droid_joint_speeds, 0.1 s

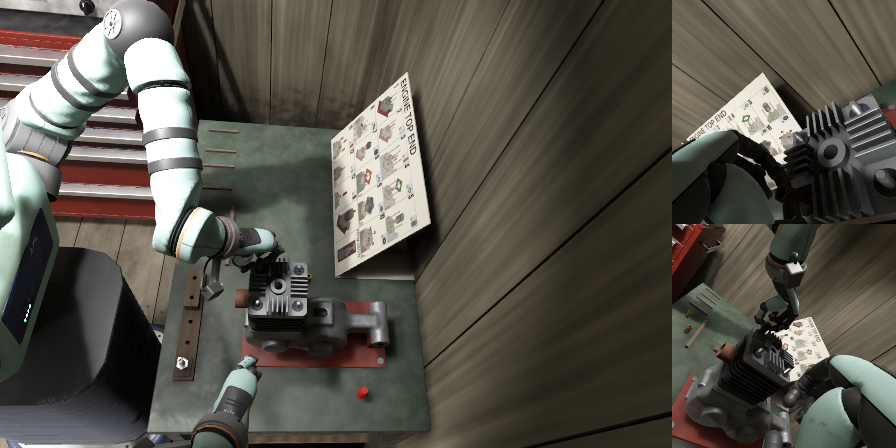R joints 70 80 -28 112 138 -78 5, 475 -184 1082, 8 20 -98, 36 91 21, 14, tips 14 20 91, 14 58 92, 6 36 62. L joints 147 40 -110 110 122 -93 148, 486 38 1043, 4 3 -100, -88 -48 -5, 3, tips 15 -27 90, 17 -49 91, 5 -37 60. Torso joints 180. Base. Camera 512 -331 1797, 12 51 -85, 99 -2 13

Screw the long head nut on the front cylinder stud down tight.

[-0.01, 0.01, 0.01, 0.01, 0.01, 0.01, -0.01, 0.83, 0.000, 0.000, 0.000, 0.000, 0.000, 0.000, 0.000, 0.000, 0.000, -0.81, 0.88, 0.77, 0.52, -1.21, 0.91, -2.17, 1.00, 0.000, 0.000, 0.000, 0.000, 0.000, 0.000, 0.000, 0.000, 0.000, 0.000, 0.000, 0.000, 0.00]
